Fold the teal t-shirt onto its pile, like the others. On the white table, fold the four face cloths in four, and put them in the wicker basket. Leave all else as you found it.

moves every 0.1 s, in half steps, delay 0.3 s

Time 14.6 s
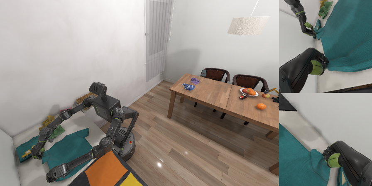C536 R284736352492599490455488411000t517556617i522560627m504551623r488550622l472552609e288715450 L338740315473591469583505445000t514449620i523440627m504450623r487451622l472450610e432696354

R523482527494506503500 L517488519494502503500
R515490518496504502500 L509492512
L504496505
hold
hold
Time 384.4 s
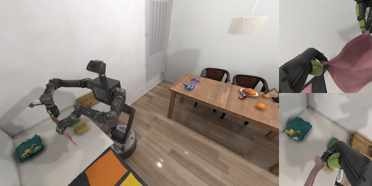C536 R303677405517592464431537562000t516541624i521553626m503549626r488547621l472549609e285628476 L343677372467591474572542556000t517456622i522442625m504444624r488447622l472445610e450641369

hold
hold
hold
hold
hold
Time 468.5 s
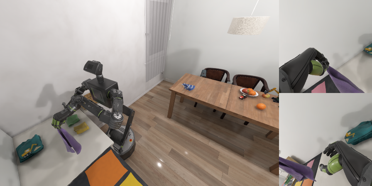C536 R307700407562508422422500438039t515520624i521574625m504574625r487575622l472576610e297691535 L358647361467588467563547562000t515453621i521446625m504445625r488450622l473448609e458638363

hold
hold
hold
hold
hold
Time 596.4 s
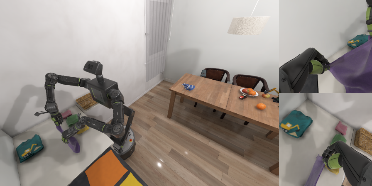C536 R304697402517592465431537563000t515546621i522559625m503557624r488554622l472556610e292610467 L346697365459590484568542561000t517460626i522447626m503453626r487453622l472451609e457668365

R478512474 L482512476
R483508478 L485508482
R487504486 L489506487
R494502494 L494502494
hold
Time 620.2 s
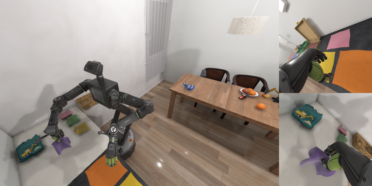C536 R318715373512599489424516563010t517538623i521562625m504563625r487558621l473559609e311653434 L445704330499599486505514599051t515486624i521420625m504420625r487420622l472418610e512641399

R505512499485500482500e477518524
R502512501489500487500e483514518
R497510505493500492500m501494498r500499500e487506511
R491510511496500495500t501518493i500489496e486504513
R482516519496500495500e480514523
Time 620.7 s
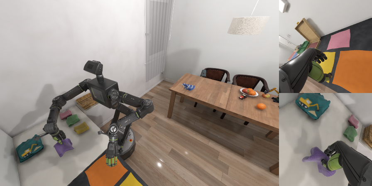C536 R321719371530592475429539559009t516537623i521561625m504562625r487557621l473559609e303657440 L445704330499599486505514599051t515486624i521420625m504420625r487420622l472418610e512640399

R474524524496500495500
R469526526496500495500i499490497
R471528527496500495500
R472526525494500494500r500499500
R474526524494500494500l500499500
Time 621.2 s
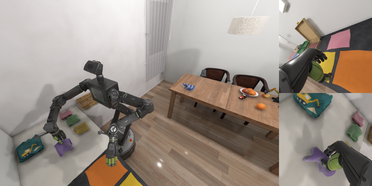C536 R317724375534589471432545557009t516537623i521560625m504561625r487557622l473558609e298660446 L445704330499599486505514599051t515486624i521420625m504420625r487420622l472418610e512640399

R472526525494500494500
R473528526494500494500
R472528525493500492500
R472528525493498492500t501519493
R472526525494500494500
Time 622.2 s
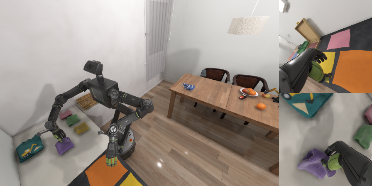C536 R303739387544581463437558552009t516536624i521560625m504561625r487556622l472557609e287669465 L445704330499599486505514599051t515486624i521420625m504420625r487420622l472418610e512640399

R476518521496500495500
R484512516498500496500
R491506508
R497502505498500499500
hold
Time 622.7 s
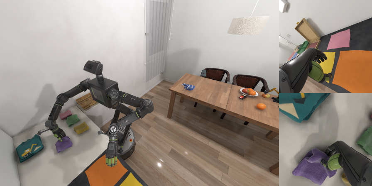C536 R296746392548578459440563550009t516536624i521559625m504560624r487555622l472557609e284673473 L445704331499599486505514599051t515486624i521420625m504420625r487420622l472418610e512640399

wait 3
R499498502
R499496502t501518493i499491497m500495499
R499494502t500510497i499495499m500497500r500502500l500502500
R499492502t499496499i500504500m500504500r500510500l500508500
R501492503t499492500i500506500m500506500
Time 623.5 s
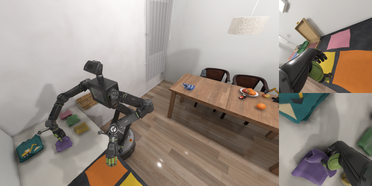C536 R296746393549577459441564549009t516536624i521559625m504560625r487555622l472557609e284673474 L445704330499599486505514599051t515486624i521420625m504420625r487420622l472418610e512640399

R501492503t499487500i500512500m500511500r501510500l500510500
R499492502t499486500i500512500m500510500r500510500l500510500
R499492502t500488500i500510500m500509500r500511500l500512500
R501492503t500492500i500507500m500507500r500510500l500511500
R501492503
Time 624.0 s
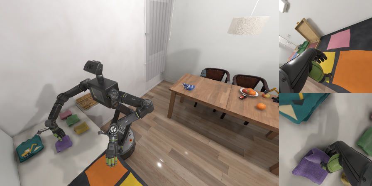C536 R296745393549577459441564549028t515526624i521568625m504569625r488566622l472567609e284673475 L445704330499599486505514599051t515486624i521420625m504420625r487420622l472418610e512640399

Rt500499500r500503500
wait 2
R498498503t500499500i500501500m500501500r500501500l500501500
R494496506
R489492512t500497500i500503500m500503500r500503500l500503500
R484488516i500502500m500502500l500502500
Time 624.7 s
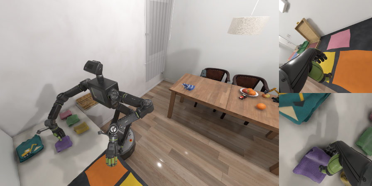C536 R296744393549577459441564549047t515516624i521578625m504578625r487578622l472580609e283672475 L445704330499599486505514599051t515486624i521420625m504420625r487420622l472418610e512640399

R481486517t500497500i500503500m500503500r500503500l500503500
R480488518r500502500
R484490516t500497500i500503500m500503500r500502500l500502500
R488492514m500502500r500502500
R492492509i500501500m500501500
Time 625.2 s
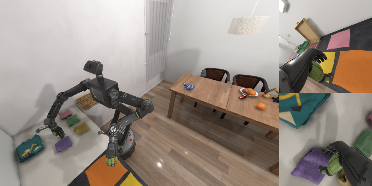C536 R292742396549577459441564549052t515513624i521580625m504580625r487581622l472583609e282671478 L445704330499599486505514599051t515486624i521420625m504420625r487420622l472418610e512640399

hold
hold
hold
R501500498510500510500t500504500i500498500m500499500r500498500l500499500
R505500496517500522500t501510500i500495500m500498500r500496500l500497500
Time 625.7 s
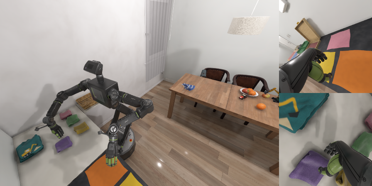C536 R290740398549577459441564549058t515510624i521583625m504583625r487583622l472585609e281670480 L445704330499599486505514599051t515486624i521420625m504420625r487420622l472418610e512640399

R508500491520500525500t500504500i500498500m500499500r500497500
R508500491520500525500t501509500i500495500m500496500r500496500l500497500e518488441
R507500492523500525500t500501500i500499500m500499500
R506498494523500525500t500508499i500495500m500498500r500496500l500497500
R506500494520500525500t499500500i500499500r500498500
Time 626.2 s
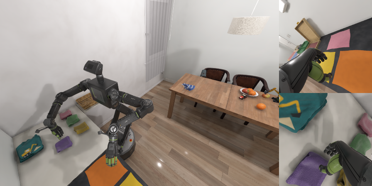C536 R290741397537587469433549556049t515517624i521580625m504582625r487580622l472582609e283669474 L445704330499599486505514599051t515486624i521420625m504420625r487420622l472418610e512640399

R506502494520500525500t500507499i500495500m500497500r500497500l500496500
R506502494520500525500t500497501i500498500m500495500
R507502492519500523500t500499500i500499500m500499500
R505508496513500514500t500496501m500497500
R502514501
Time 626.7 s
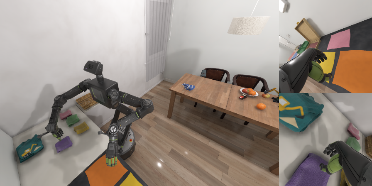C536 R291742395515598487425520563038t515523624i521574625m504578625r487576622l472578609e290668459 L445704330499599486505514599051t515486624i521420625m504420625r487420622l472418610e512641399

R500518504
R498518503
R500518504
R501516503
R499510502
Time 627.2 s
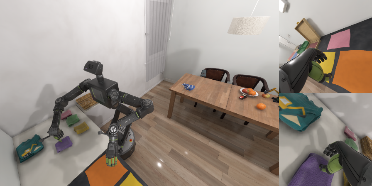C536 R291745395506600495423508564040t515520625i521574625m504574625r487575622l472577609e296670452 L445704331499599486505514599051t515486624i521420625m504420625r487420622l472418610e512641399

hold
hold
Rt499500499
hold
hold
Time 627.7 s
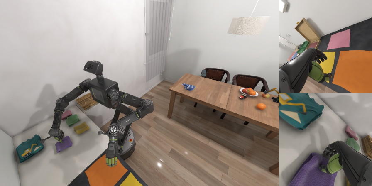C536 R291748395507600494423509564040t515519625i521574625m504574625r487575622l472577609e297672452 L445704330499599486505514599051t515486624i521420625m504420625r487420622l472418610e512641399

R501502503t499501500
R501504503
hold
Rt500502500
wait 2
R501504503t499501501
R500506504
hold
R500504504
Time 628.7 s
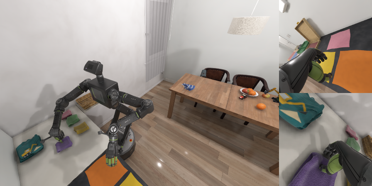C536 R291749395507600494423509564040t515519624i521574625m504574625r487575622l472577609e297672451 L445704330499599486505514599051t515486624i521420625m504420625r487420622l472418610e512641399

hold
hold
R502504501t500505499i500499500m500499500r500494500l500495500
Rt501510498i500496500m500498500
R504504500t500505500m500495500r500496500
Rt500504500i500496500m500495500r500497500l501496500
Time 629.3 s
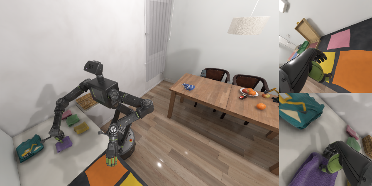C536 R291749395507600494424509564040t515519625i521574625m504574625r487575622l472576609e297672452 L445704330499599486505514599051t515486624i521420625m504420625r487420622l472418610e512641399

R502504501t500503500i500496500m500495500
R502504501i500498500m500499500r500496500l500496500
R503504502t501511498i500495499m500498499r500496500l500497500
R503502502t502519495i500491498m500496498l500497500
R503502502t502520494i500490497m500495498r500498500
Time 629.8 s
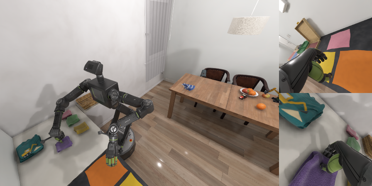C536 R292749394507600494423509564028t515525624i521569625m504568625r487568622l473569609e298672451 L445704331499599486505514599051t515486624i521420625m504420625r487420622l472418610e512641399

R502502501t502517495i500491498m500495499r500498500l500498500
R502504501m500496500r500497500l500498500
R502502501t501510497l500498500
R503502499t501511496i499492498m500496499r500497500l500497500
Rm500496499
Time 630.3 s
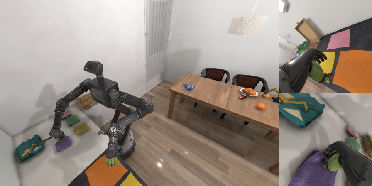C536 R293749393507600494423509564010t516538621i521563624m504564624r487564622l472566609e298672450 L445704330499599486505514599051t515486624i521420625m504420625r487420622l472418610e512641399

R505502499t502511496i500491498l500498500
R505502499500500500500m500496499
Rt502512496i500491498m500495499r500498500l500499500
Rl500499500
Ri499491497
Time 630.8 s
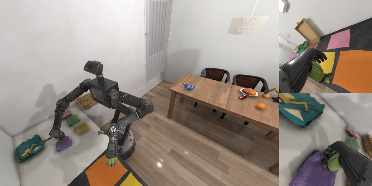C536 R293749393506600495423508564009t515539621i521562624m504563624r487561622l472562609e299673449 L445704331499599486505514599051t515486624i521420625m504420625r487420622l472418610e512641399

Rt501513495i499490497m501495498r500498499l500498500
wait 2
Rr500499500
R503498502498500499500m500495499
R507486500496498495500
R508470498492498491500e481478510
R510454494489496487500i500490497m500495498r500499500
R509444496489496487500t502514495m500495498
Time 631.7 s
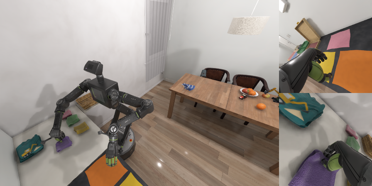C536 R294749392506600494424508564008t515539622i521562625m504562624r487559622l472559609e299672449 L445704330499599486505514599051t515486624i521420625m504420625r487420622l472418610e512641399

R511440497489494487500r500499500
R510440499492494491500m500495498
R507440500496492495500m500494498r500499500l500499500
R506440501499490497500i499490497
R507440504501490498500t501515494r500499500
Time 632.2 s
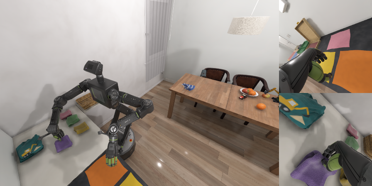C536 R297738391517598486423521560008t516538622i521561625m504562625r487558622l472559609e293666454 L445704330499599486505514599051t515486624i521420625m504420625r487420622l472418610e512640399

R507440504501490498500e491468504
R507440504498490499500r500499500e491468504
R507442504498490499500e493468500
R508442502501490498500
R505448503501492498500
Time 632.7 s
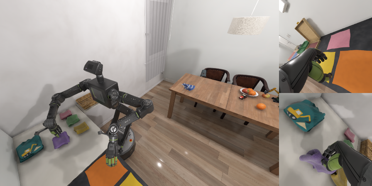C536 R299722391520597487419524553008t516538622i520561625m504561625r487557622l472559609e289659456 L445704330499599486505514599051t515486624i521420625m504420625r487420622l472418610e512640399

R505456503498494499500t501516494e496466502
R502474504e498466499
R501486503500498500500i500489497
R501498503l500499500
Rr500499500
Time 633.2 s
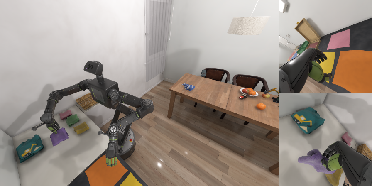C536 R301708391522597488415525546008t517538623i520561625m503560625r487557622l472558609e287651457 L445704330499599486505514599051t515486624i521420625m504420625r487420622l472418610e512640399

Rm501494498
hold
hold
hold
hold
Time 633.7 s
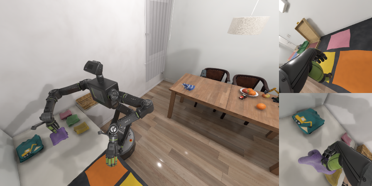C536 R301707391522597488414525545007t517538623i521561625m504560625r487556622l472558609e287648457 L445704330499599486505514599051t515486624i521420625m504420625r487420622l472418610e512641399

Rt500517494i500489496
hold
Rr500499499
Ri499488496m500494498l500499500
Rt500517493
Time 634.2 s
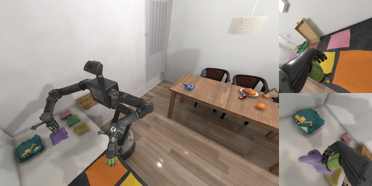C536 R301707391522597488414525545007t517538623i521561625m504560625r487556622l472558609e287648457 L445704330499599486505514599051t515486624i521420625m504420625r487420622l472418610e512641399

Rm500493498r500499500
hold
hold
Rl500499500
Rt500518493
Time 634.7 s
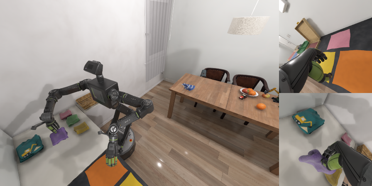C536 R301707391522597488415525545007t517538623i520561625m504560625r487555621l472557609e287648457 L445704330499599486505514599051t515486624i521420625m504420625r487420622l472418610e512641399

Rr500499500
hold
Ri500487496
hold
hold
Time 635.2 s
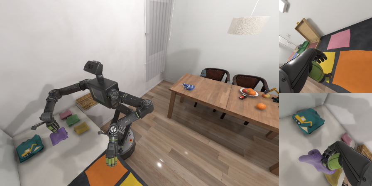C536 R301707391522597488414525545007t518539623i520561625m504560625r487555622l472556609e287648457 L445704330499599486505514599051t515486624i521420625m504420625r487420622l472418610e512641399

Rm501493497
hold
hold
hold
hold
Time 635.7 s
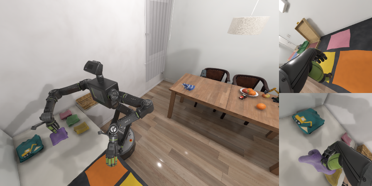C536 R301707391522597488415525545007t518538623i521560626m504559626r487554622l472556609e287648457 L445704330499599486505514599051t515486624i521420625m504420625r487420622l472418610e512641399

hold
hold
hold
hold
hold
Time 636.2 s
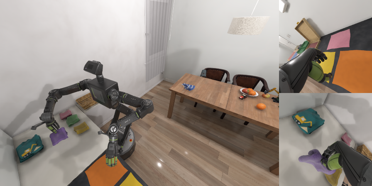C536 R301707391522597488415525545007t518538623i521560626m504559625r487554622l472556609e287648457 L445704330499599486505514599051t515486624i521420625m504420625r487420622l472418610e512641399

hold
hold
hold
hold
hold
